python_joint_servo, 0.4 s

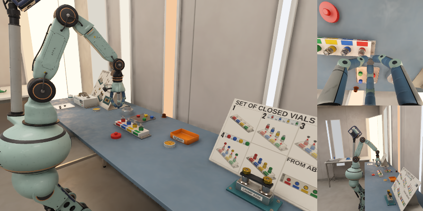R joints 15 11 122 3 41 -75, 367 -99 129, 0 1 -100, 53 85 0, 13, tips 0 -14 146, 13 7 146, -13 8 146. Torso joints 286. Base. Camera -399 -1100 491, 72 63 -28, 66 -75 2
arm.servo_j([0.264, 0.187, 2.125, 0.058, 0.714, -1.315])
arm.gripper.move(0.013)
arm.move_thumb(0.000, -0.014, 0.146)
arm.move_index(0.013, 0.007, 0.146)
arm.move_middle(-0.013, 0.008, 0.146)
torso.move(0.286)
base.move(0.000, 0.000, 0.000)

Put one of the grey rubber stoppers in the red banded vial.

arm.servo_j([0.357, 0.278, 2.104, 0.081, 0.645, -1.369])
arm.gripper.move(0.000)
arm.move_thumb(0.000, -0.006, 0.141)
arm.move_index(0.001, 0.001, 0.139)
arm.move_middle(0.000, 0.002, 0.140)
